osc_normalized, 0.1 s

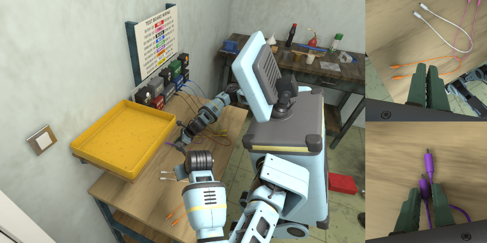R 578 -27 19, 56 24 -79, 40 -92 1, 18. L 352 299 276, 34 -28 -90, -64 -77 0, 4. Base. Camera 143 738 981, 34 -67 -66, -89 -46 1

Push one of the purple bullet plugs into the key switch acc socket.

[0.007, 0.006, -0.006, 0.000, 0.000, -0.014, 1.00, 0.000, 0.000, 0.000, 0.000, 0.000, 0.000, 0.88, 0.000, 0.000, 0.000]
